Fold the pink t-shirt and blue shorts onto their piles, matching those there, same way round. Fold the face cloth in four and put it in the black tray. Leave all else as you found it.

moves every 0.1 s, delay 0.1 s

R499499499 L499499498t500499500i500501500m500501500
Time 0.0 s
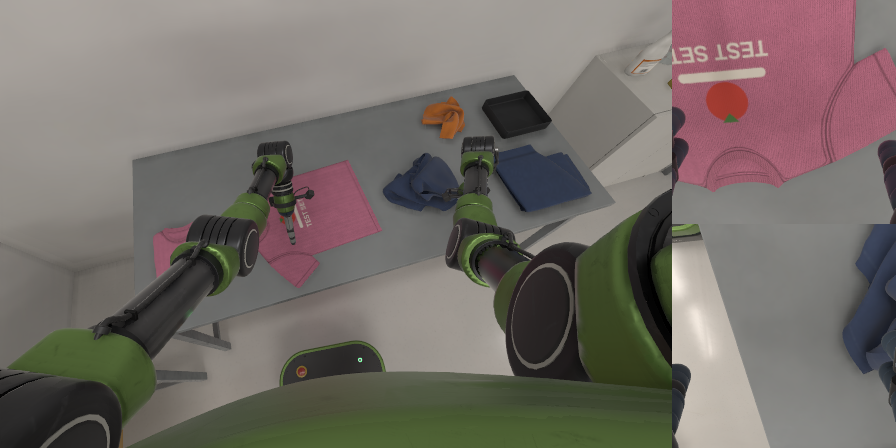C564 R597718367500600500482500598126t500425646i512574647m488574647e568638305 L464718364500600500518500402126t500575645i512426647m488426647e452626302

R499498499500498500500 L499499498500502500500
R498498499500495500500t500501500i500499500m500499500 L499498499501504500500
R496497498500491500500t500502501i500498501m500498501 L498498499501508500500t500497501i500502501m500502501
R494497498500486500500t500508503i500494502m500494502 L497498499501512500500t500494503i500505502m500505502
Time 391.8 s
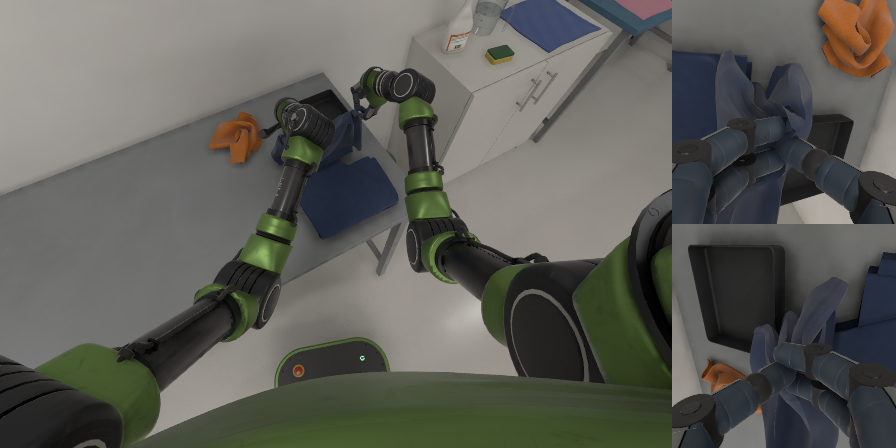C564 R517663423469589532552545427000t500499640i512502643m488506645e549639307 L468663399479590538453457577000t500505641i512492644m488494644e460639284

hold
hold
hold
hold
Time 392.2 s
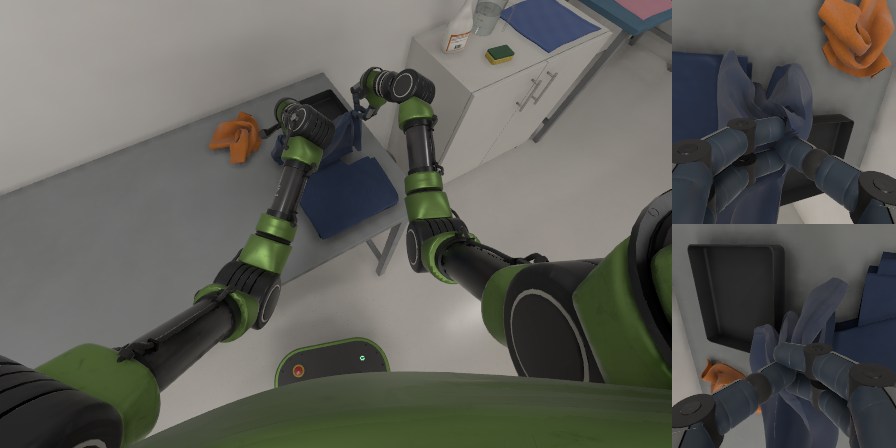C564 R516663423469589532552545427000t500499640i512502643m488506645e549639307 L468663399479590538453457577000t500505641i512492644m488494644e460639284

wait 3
R500501498 L500501497
R501503496 L501504495
R503507494 L503507493
R504509492 L504509491501500501500
R505510491 L505511489
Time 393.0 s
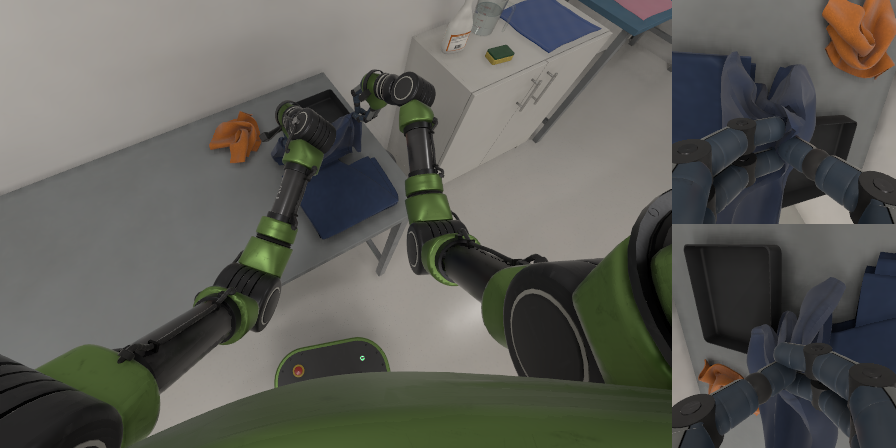C564 R517665422469589532552544427000t500499640i512502643m488506645e549639306 L469665398479590538453457577000t500505641i512492644m488494644e460640283

R505511489501500501500 L506512487
R505511488 L506512485
R506512487 L507511485
R507510487 L507511484
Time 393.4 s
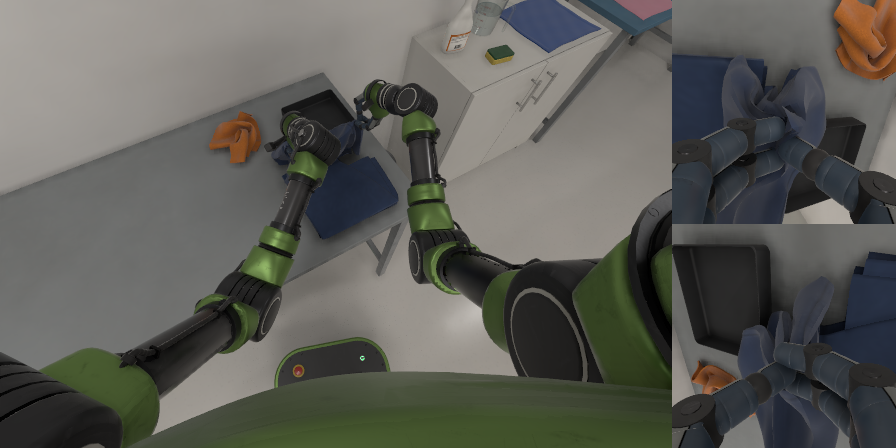C564 R519670419468589533551545427000t500499640i512502643m488506645e550642302 L471670393478590539453456576000t500505641i512492644m488494644e460642278

R507511486 L508511484
R507510485 L508511484
R508510485 L508511484
R508510485 L508510484
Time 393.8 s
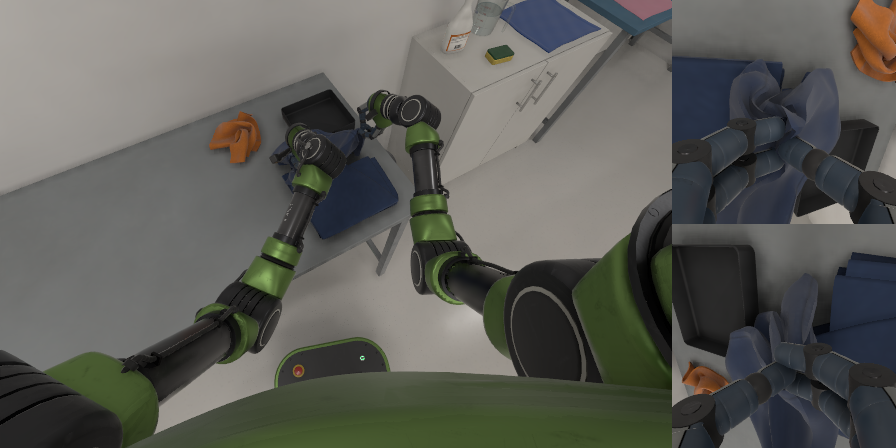C564 R522674415468589533551545427000t500499640i512502643m488506645e551644298 L474674389478590539453456576000t500505641i512492644m488494644e460644275

R508510485 L508510484
R507510485 L507510484
R507510485 L507510484
R507510485 L507510484
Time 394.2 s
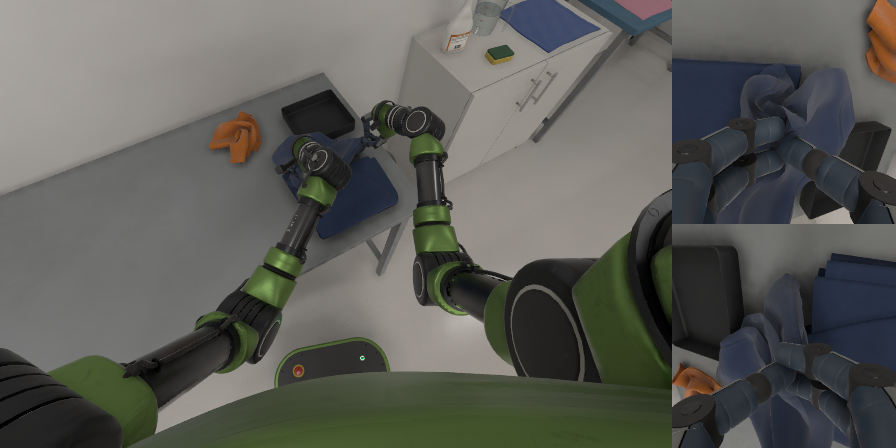C564 R524678410468589533551545427000t500499640i512502643m488506645e552646293 L476677384478590539453456576000t500505641i512492644m488494644e460646272

R508510485 L508510484
R508510485 L508510484
R508509485 L508510483
R508509485 L507510483
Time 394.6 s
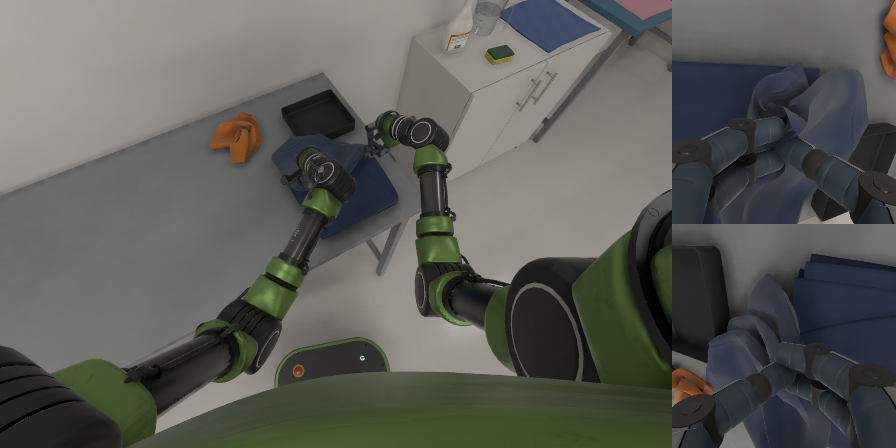C564 R527681405468589533551546427000t500499640i512502643m488506645e553648288 L479681379478590539453456576000t500505641i512492644m488494644e460647268

R508509485 L507510484
R508510484 L508510484
R508510484 L508510484
R509510484 L508509484
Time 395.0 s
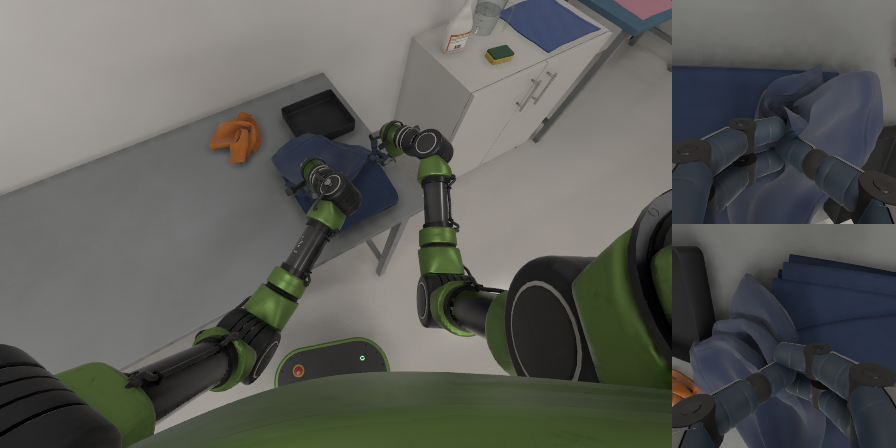C564 R530685400468589533551546427000t500499640i512502643m488506645e553650283 L482685374478590539453456576000t500505641i512492644m488494644e459648264

R509509484 L508509484
R509509485 L508510484
R509509485 L508510484
R508509485 L508510483
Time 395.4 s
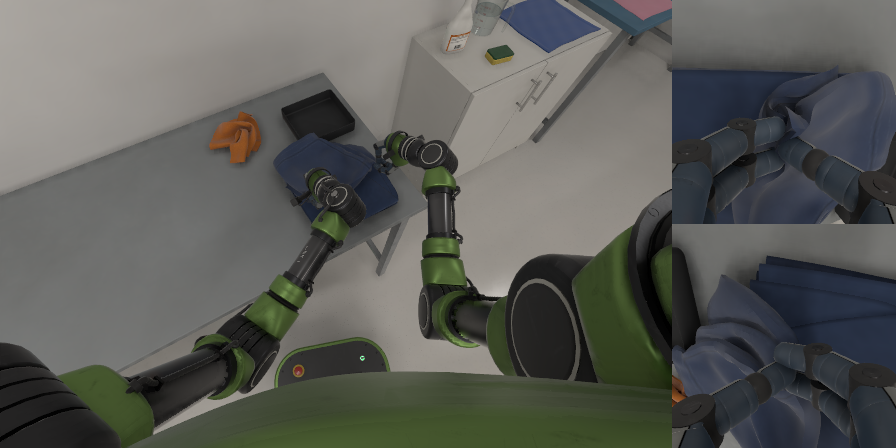C564 R533689396468589533551546427000t500499640i512502643m488506645e554651278 L485689368478590539453456576000t500505641i512492644m488494644e459649261

R508510484 L508509483
R509509484 L508509483
R510509483 L508509484
R509509484 L508509484
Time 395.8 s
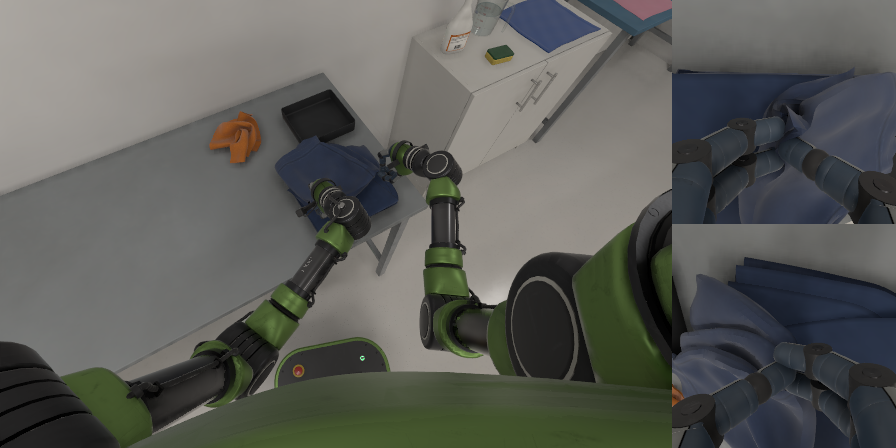C564 R537692390468589533551546427000t500499640i512502643m488506645e554652274 L488692363478590539453456576000t500505641i512492644m488494644e458650258

R509509484 L508509484
R509509484 L508510483
R509509484 L508510483
R509509484 L508509483
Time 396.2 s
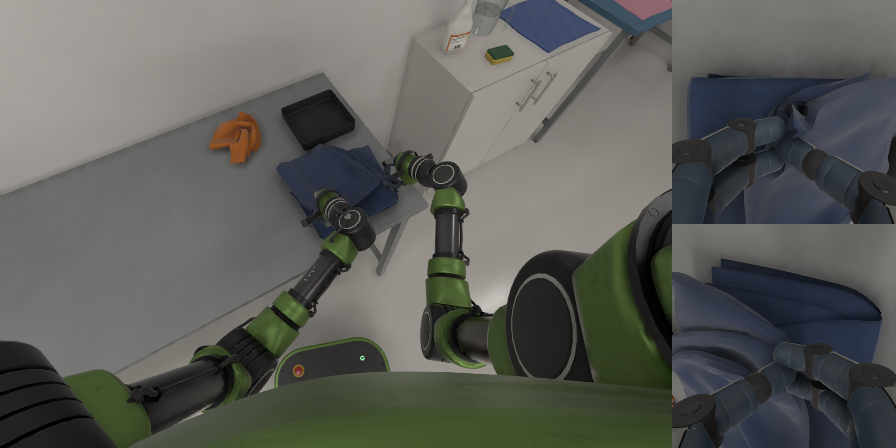C564 R540695385468589533551546427000t500499640i512502643m488506645e554653269 L491696358478590539453456576000t500505641i512492644m488494644e458651255

R510509484m500482491 L508508484
R509508485 L508508485
R508507486 L507508486
R506506489 L505506488
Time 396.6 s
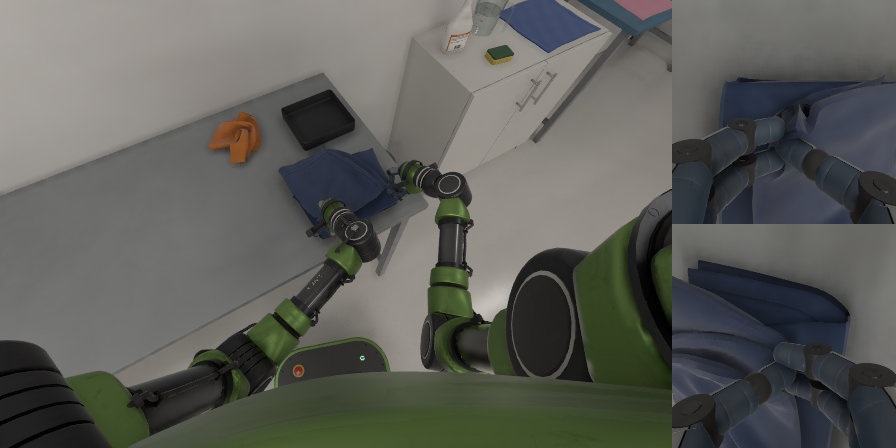C564 R544699380468589533551546427000t500499640i512502643m488506645e554654264 L494699352478590539453455576000t500505641i512492644m488494644e457651253

R505504491 L504505490
hold
hold
hold
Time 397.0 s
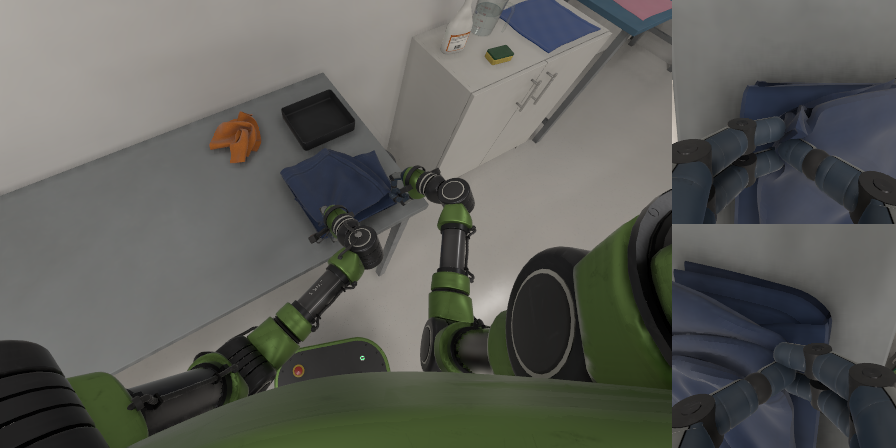C564 R545701378468589533551545427000t500499640i512502643m488506645e553654262 L495701350478590539453456576000t500505641i512492644m488494644e457652252

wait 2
R501499498 L501499498
R502499496500500499500 L502499496
R504500494 L503499494
R505500492 L503500493499500499500
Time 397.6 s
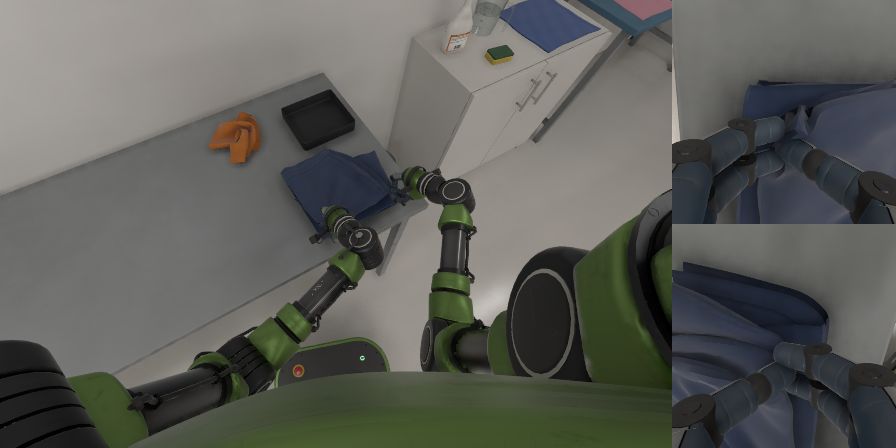C564 R545701377468589533552545427000t500499640i512502643m488506645e553654262 L496701350478590539453456576000t500505641i512492644m488494644e457652252

R505501492 L503501493
R505502492499500500500 L503502493
R504503493 L503503494
R503504494 L503504494
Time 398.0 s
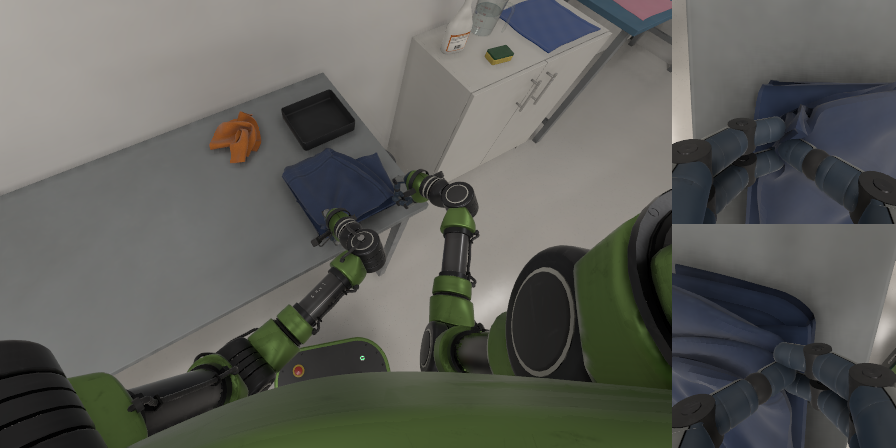C564 R547701375468589532552545427000t500499640i512502643m488506645e553654260 L497701348479590538453457577000t500505641i512492644m488494644e457652251

R502505496 L502505495
R502506497 L501506496
R502507497 L501507497
R501507497 L500508498
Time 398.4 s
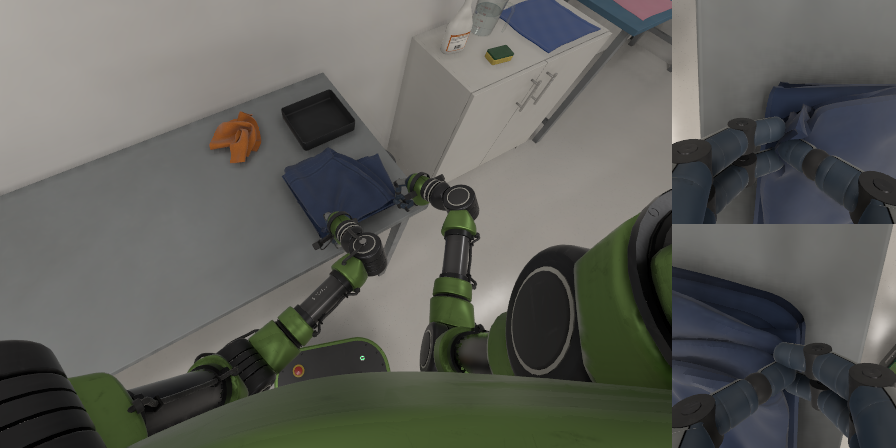C564 R548703374468589532552544427000t500499640i512502643m488506645e553654260 L498703347479590538453457577000t500505641i512492644m488494644e457652251

R500507498 L500507498
R500505499 L500505498
L500503499
hold
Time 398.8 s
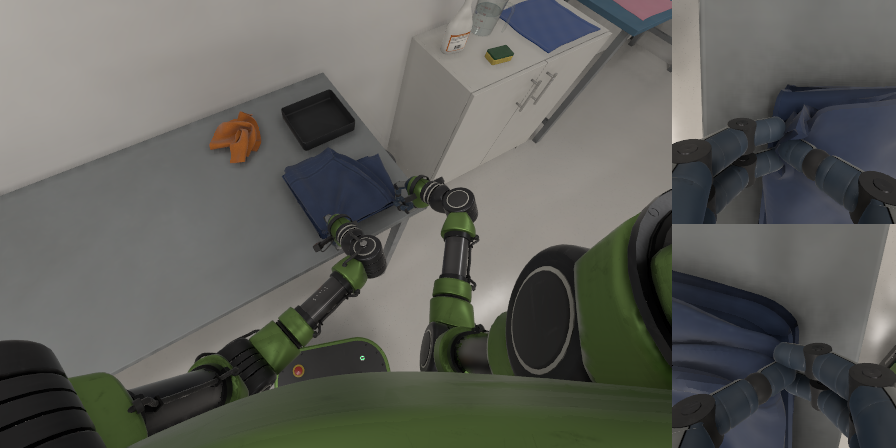C564 R549706374468589532552544427000t500499640i512502643m488506645e553654260 L498706346479590538453457577000t500505641i512492644m488494644e457652251

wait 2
R499500498 Lt500483491
Rt500509496i500492497m500487494 Lt500486493i500514494m500512495
R499499499500500499500t500498502i500502501m500498499 Lt500491496i500509496m500508497
Rt500487505i500510503m500507501 Lt500493497i500508497m500506497
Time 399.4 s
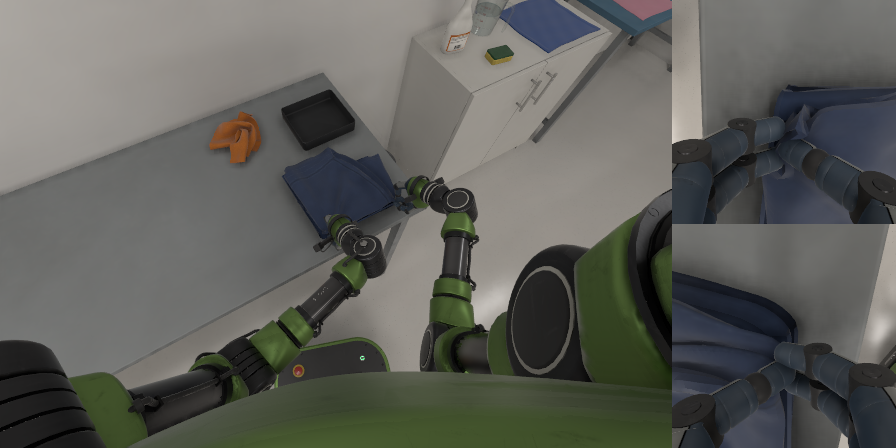C564 R549706374469589532552544427000t500498641i512503644m488506645e553654260 L498706346479590538453457577000t500505641i512492645m488494644e458652251

R500498499499500499500t500484505i500512503m500510501 L499499499499501499500t500497499i500504498m500503499
R500498499499500499500t500488503i500508502m500508501 Lt500505502i500497500m500496501
R499498499498500498500t500491501i500509501m500508501 L499498500498500499500t500514504i500490502m500489502
R499498499497500498500t500496500i500505500m500504500 L500498499497500499500t500512504i500492502m500490502
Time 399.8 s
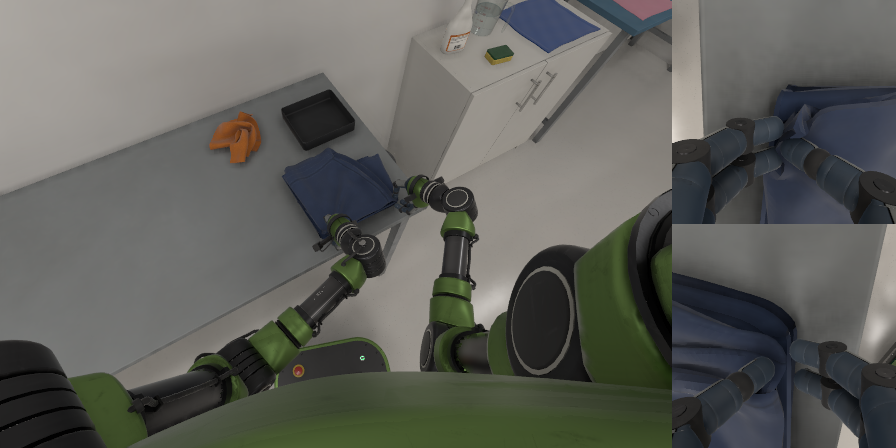C564 R549706374470590531552543426013t500484645i512513646m488514646e553654260 L498706346480591537453458578000t500508642i512490645m488492645e457652251

R499497499497500498500t500494500i500508500m500507500 L500497499497500498500t500517502i500488501m500488501
R500496499496500498500t500497500i500504500m500504500 L500497499496500497500t500508501i500495500m500495500
R500495499496500498500t500493500i500507500m500507500 L500496499496500497500t500508500i500492500m500492500
R500492497496500497500t500496500i500504500m500504500 L500493497496500498500t500503500i500495500m500495500
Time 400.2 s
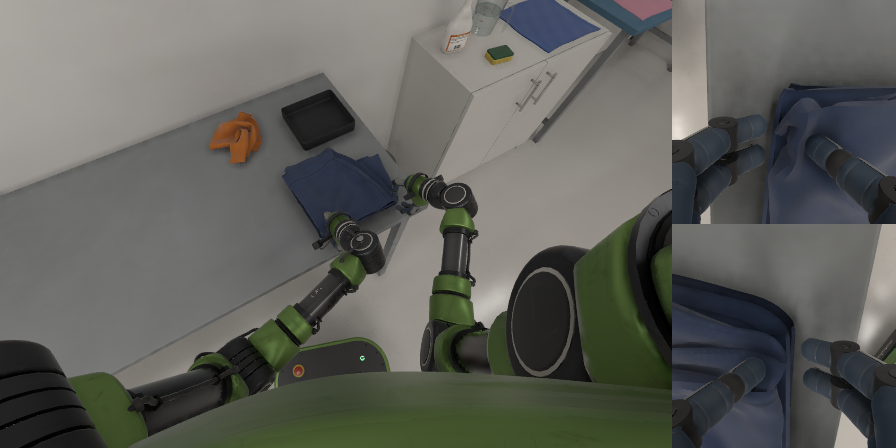C564 R549705374472592527553538425025t500478646i512520647m488521647e553654261 L498705346482593533452462579027t500524646i512480646m488480646e457652252

R501482493496499497500t500494500i500506500m500506500 L501483492496500498500t500505500i500493500m500493500
R502471488496499498500t500497500 L502471488496500498500t500503500i500496500
R501463487497499498500t500497500i500504500 L501463487497500498500i500497500
R498462488497500498500i500502500m500502500 L497461489497500498500t500501500
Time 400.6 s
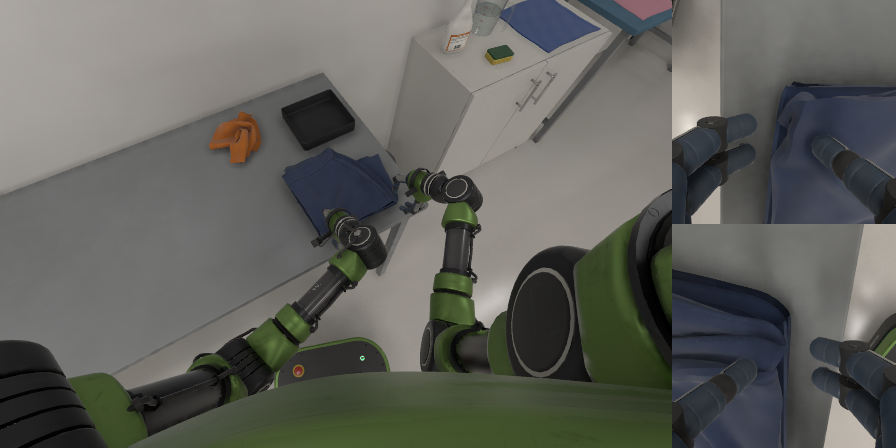C564 R549699371474594523555533423037t500472646i512526647m488527647e553654261 L499699344484594529451467581038t500528646i512473647m488473646e457652251

R492463491497500498500 L491463490497500498500
R487465491497500499500 L485465491497500498500
R482467491497500499500 L479467490497500499500
R478468489497500499500 L474469489497500499500
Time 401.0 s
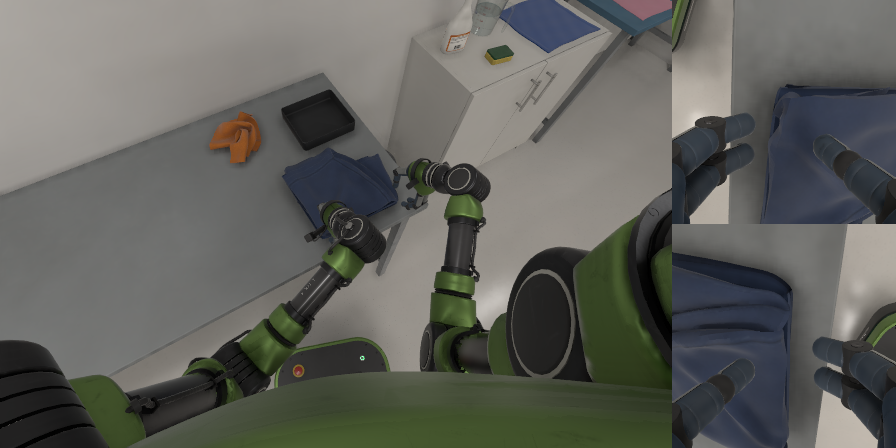C564 R546685368476595519555529422040t500471646i512528647m488528647e553654260 L495685340487596525450472582040t500529646i512472647m488472646e454653249

R476471488497500498500 L470472489497500499500
R475475488 L470475489
R478481490498499499500 L473480491498500499500
R483486493 L479486493
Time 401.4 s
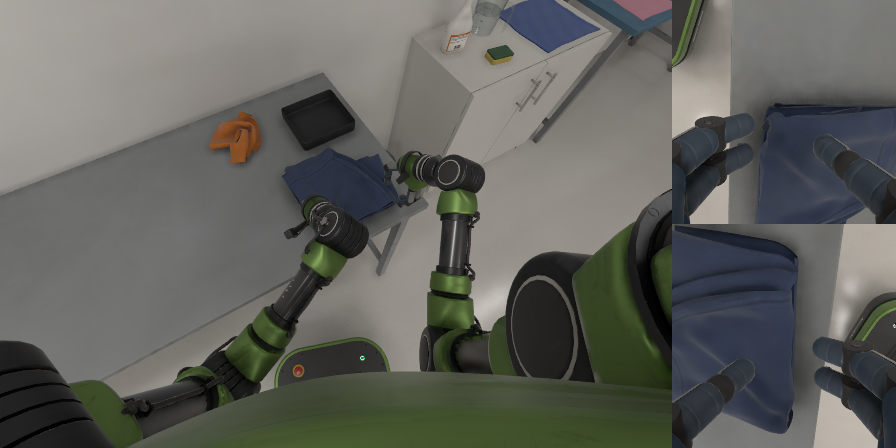C564 R539677365478596517556526421040t500471646i512528647m488528647e553654259 L486677337488597523450474583040t500529646i512472647m488472646e451653246

R490491496 L487492497
R495495498 L494496498
hold
hold
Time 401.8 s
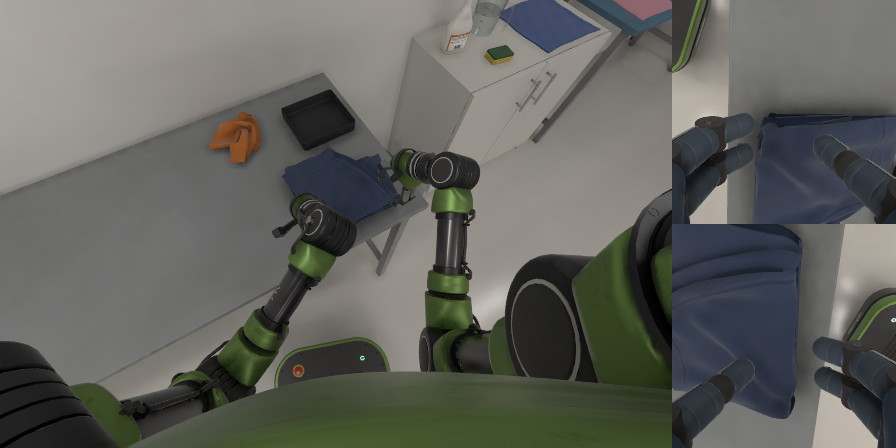C564 R536674363478596515556525421040t500471646i512528647m488528647e552654259 L482674336488597522450476583040t500529646i512472647m488472646e449653244

hold
hold
hold
R500500499 L500500500
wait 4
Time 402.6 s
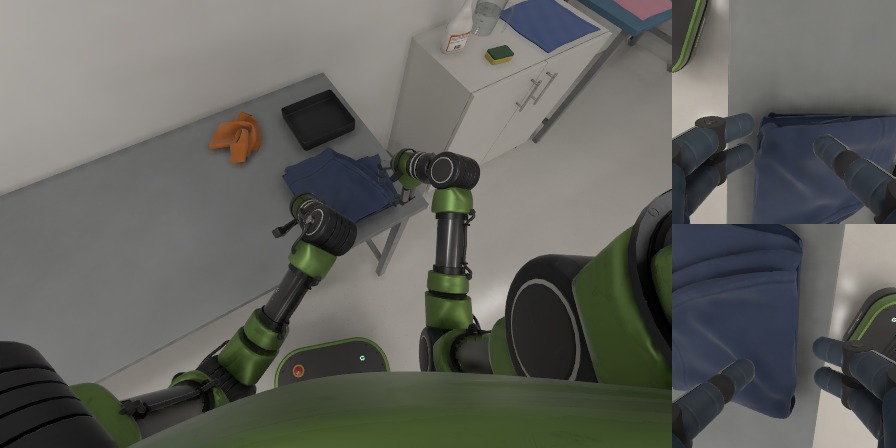C564 R536674363478596515556525422040t500471646i512528647m488528647e552654259 L482674336488597522450475583040t500529646i512472647m488472646e449653244

B501505499
B504514496
B507524493
B510533490
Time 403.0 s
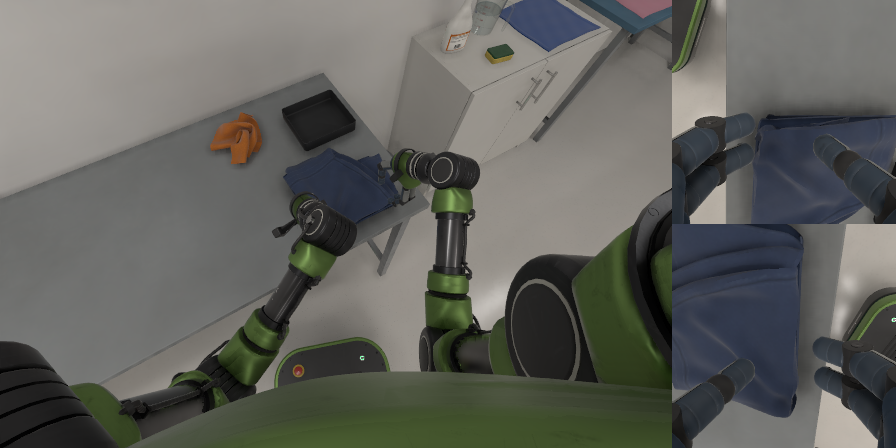C563 R534675364477596515556526422040t500471646i512528647m488528647e551654260 L481674337488597522450475583040t500529646i512472647m488472646e448653244

B513541487
B515549485
B517555483
R500500499 B518560482
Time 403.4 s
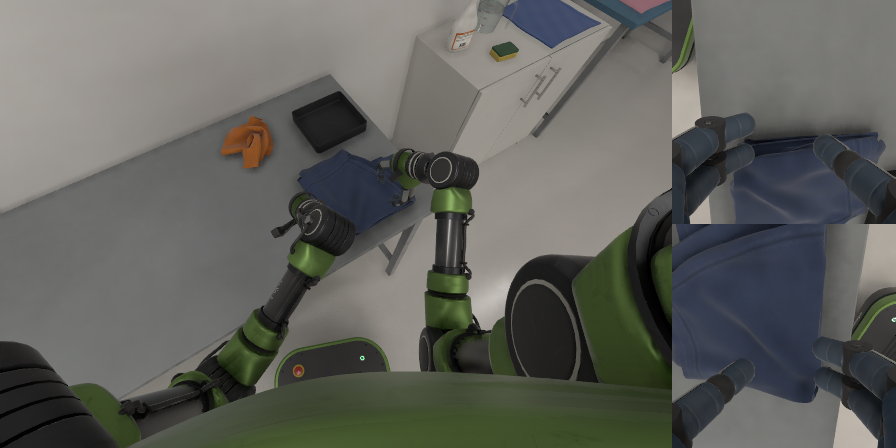C564 R535674363478596515556526422040t500471646i512528647m488528647e555654260 L482674336488597521450475583040t500529646i512472647m488472646e451653244

B520563481
B520565480
L499500499 B521566480
B520565480
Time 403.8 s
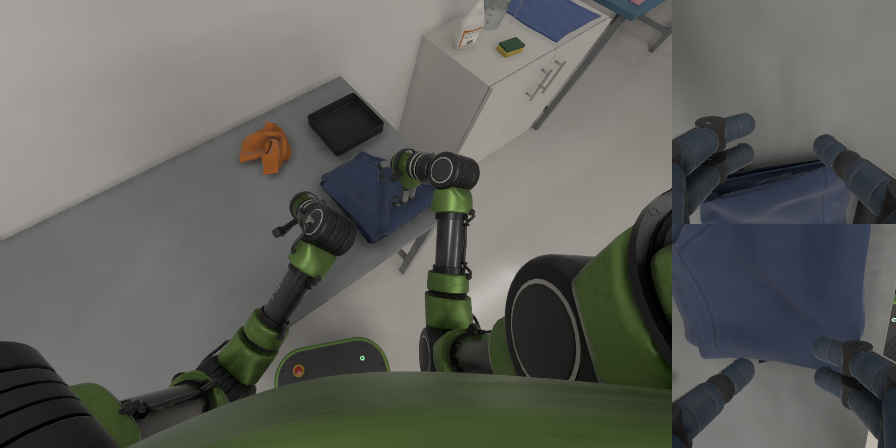C563 R536675363478596515556526422040t500471646i512528647m488528647e556654260 L482674337488597522450475583040t500529646i512472647m488472646e452653244

B520563481
B518559482
B517554483
B514547485
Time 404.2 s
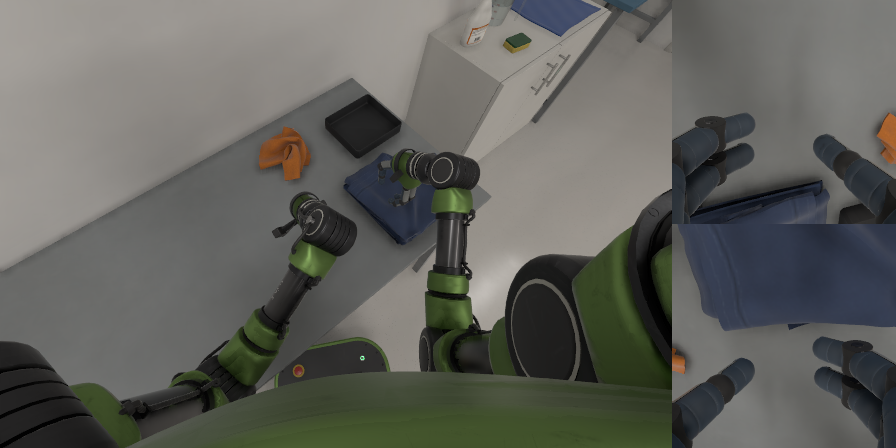C564 R536675363478596515556525421040t500471646i512528647m488528647e556654259 L483674336488597522450476583040t500529646i512472647m488472646e453653244

B512540488
B509531491
B507522493
B504512496
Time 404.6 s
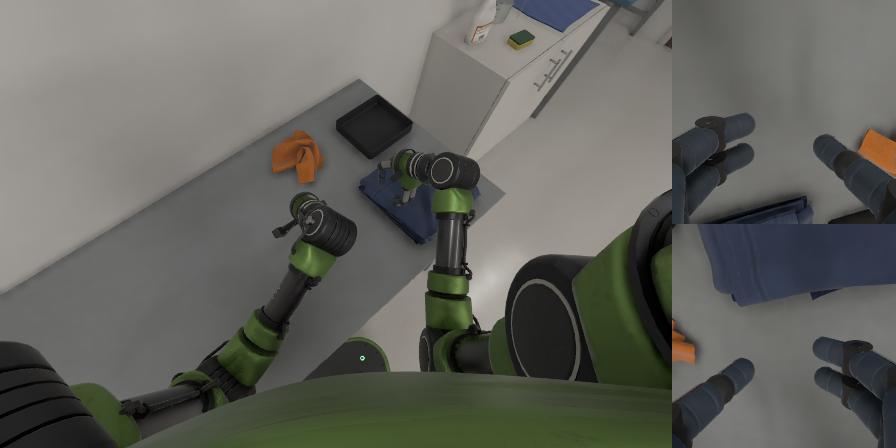C564 R536674363478596515557525421040t500471646i512528647m488528647e555654259 L483674336489597522450476583040t500529646i512472647m488472646e451653244

hold
hold
hold
hold
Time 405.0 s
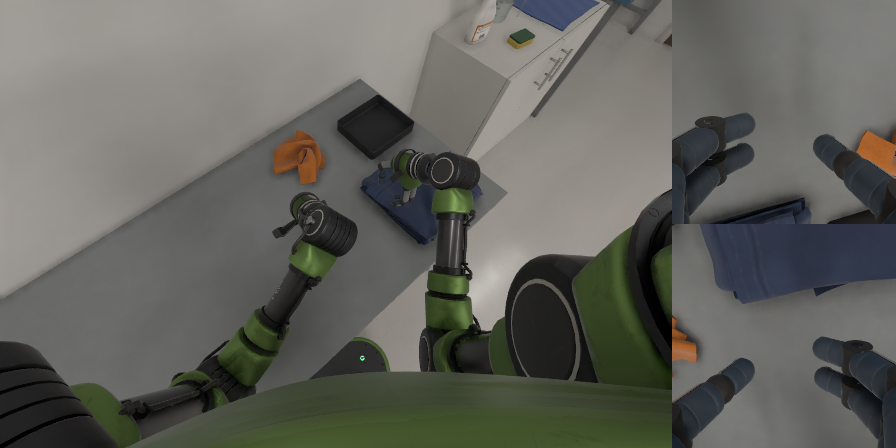C564 R535675363478596515556526421040t500471646i512528647m488528647e552654259 L482674336488597522450475583040t500529646i512472647m488472646e448653244

hold
hold
R498498503500500499500 L498499506499501500500
R499496508499499498500t500501500i500499500m500499500 L498499514498503500500t500499500i500501500
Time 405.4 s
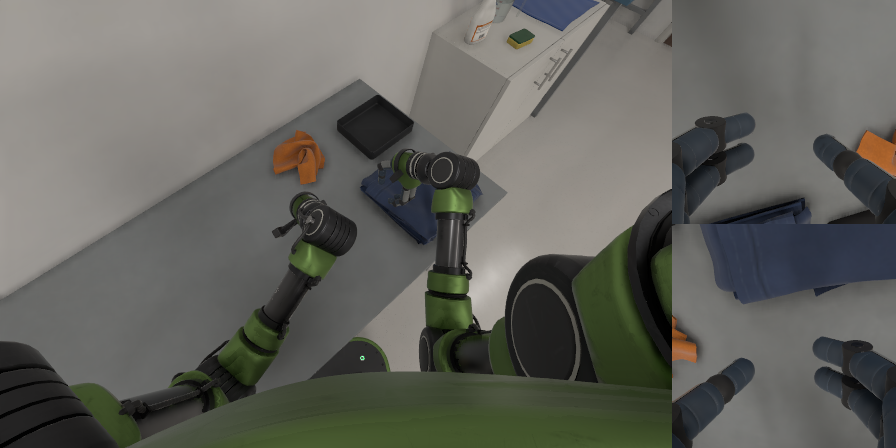C564 R536675363478596515556525421040t500471646i512528647m488528647e553654259 L482674336488597521450476583040t500529646i512472647m488472646e449653244

R499493515498499497500 L497499525497505499500
R498491520498498496500 L496499534496506499500
R497489525497498495500m500499500 L495499542495508499500m500501500
R496488528497497494500t500501500 L494499547494509498500m500499500
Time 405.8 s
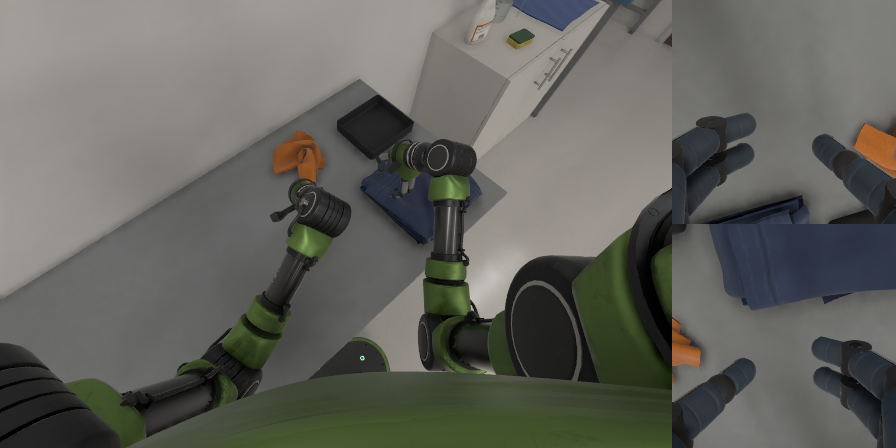C563 R535672370482598513559521422038t500472646i512527647m488527647e552653269 L481674347490598517456480588038t500528646i512473647m488472646e453652253

R497487529497497494500i500499500m500499500 L493499549494509498500t500496499i500503500m500502500
R496487530497497494500 L493499550494509498500t500498500i500502500
R497487530497497494500t500504499i500497499m500497499 L493498550495509498500t500496499i500503499m500503499
R496486530496497494500t500502500i500498500m500498500 L493498550495510497500t500500501i500501500m500502500
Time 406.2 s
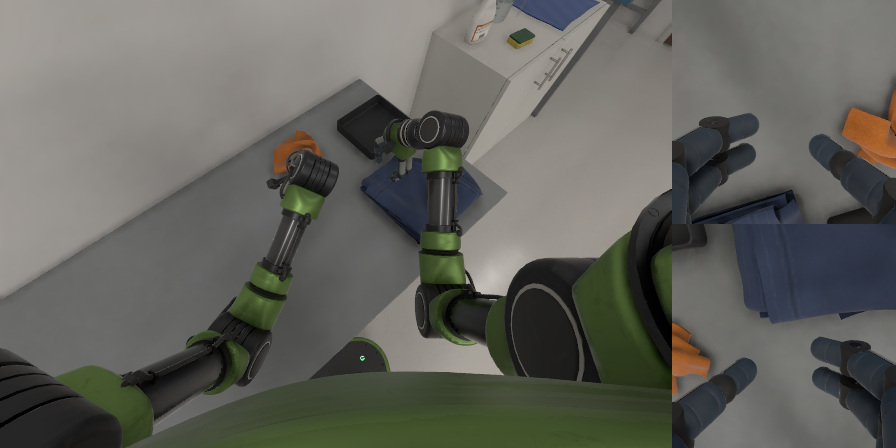C564 R534668380489599508563513423036t500473645i512526646m488526647e552650283 L479674365494599510466489593034t500525645i512475646m488474646e456648267

R497486529496497494500t500503499i500498499m500497499 L493498550495510497500
R496486529497497494500t500500501i500499500m500499500 L493499549495510497500t500501500i500499500m500499500
R497488527497498494500 L494499547496509497500i500500501m500501501
R497489525497498495500i500500501 L494498542496508497500
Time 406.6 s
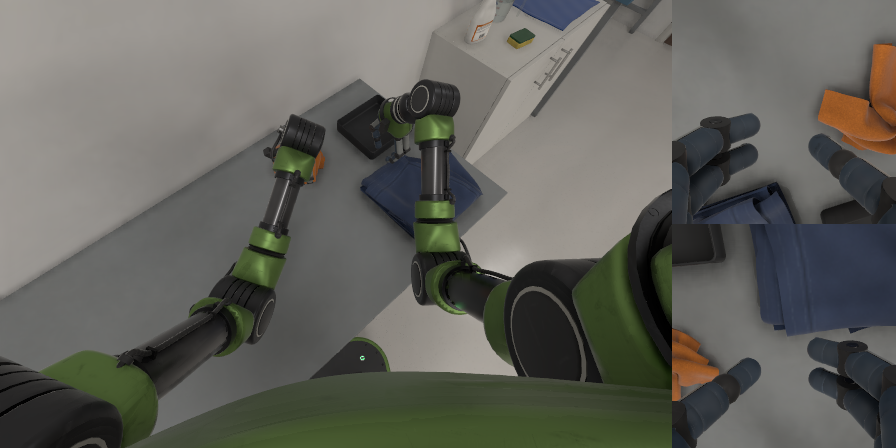C564 R534664389495600503566506425032t500475645i512524646m488524646e551646294 L477674380497600504475495597034t500526646i512475646m488475646e458643279

R497491520498498496500 L495498534497506498500i500501500
R497492515498498497500t500500499 L496498525498505498500
R498495508499499498500 L497499514
hold
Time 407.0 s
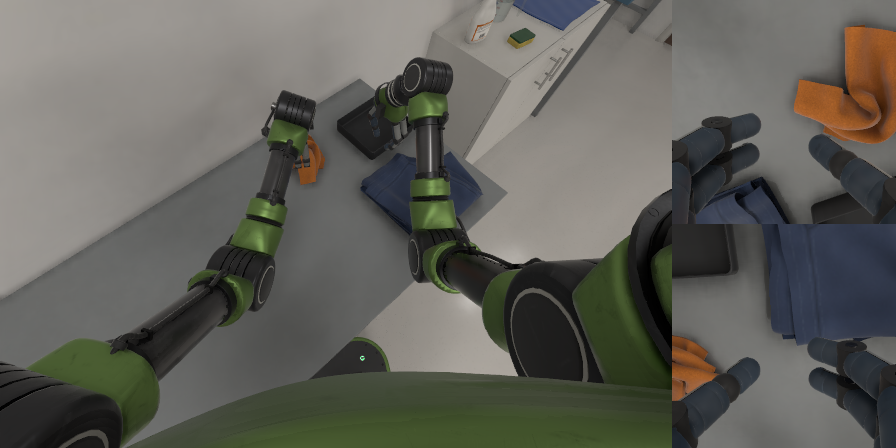C564 R533662396499600500568500427032t500475646i512524647m488524646e550641303 L476674391500600500483500598033t500526645i512476647m488476647e458635290

R500498499
hold
hold
L500499499
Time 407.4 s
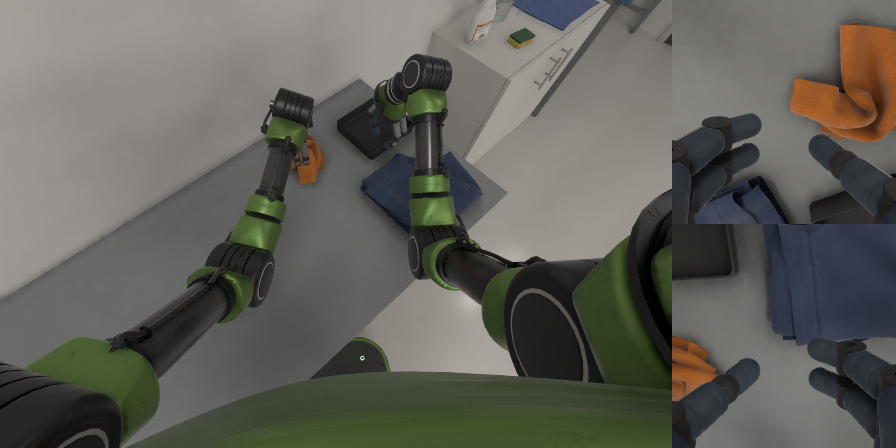C564 R533661397500600500568500427032t500475645i512524647m488524646e549640305 L476674392500600500483500599033t500526645i512476647m488476647e458634292

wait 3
L500498499
hold
L500499499
hold
hold
